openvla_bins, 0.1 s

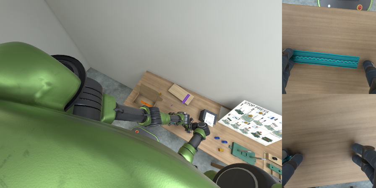R 408 329 910, 4 46 89, 85 45 -27, 91, tips 0 -58 145, 12 50 147, -12 51 147. L 277 256 948, 0 44 90, -85 -47 23, 126, tips 0 73 146, 12 -73 147, -12 -73 147. Base. Camera 981, 0 -44 -90

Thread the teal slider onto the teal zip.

128 128 128 128 128 128 179 128 129 128 128 128 128 128 128 128 125 126 128 128 128 128 253 128 129 127 128 128 128 128 128 128 128 128 128
